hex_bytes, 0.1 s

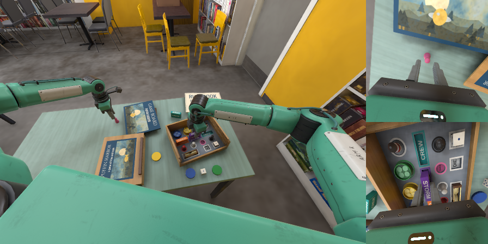R 66 588 390, 0 100 0, 38 0 -93, 16. L -410 578 514, 1 100 0, 38 -1 -93, 31. Base. Camera 646, 0 78 62, 100 0 0

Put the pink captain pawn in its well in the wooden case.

800800800800800800E06800800800800800800B87800800800
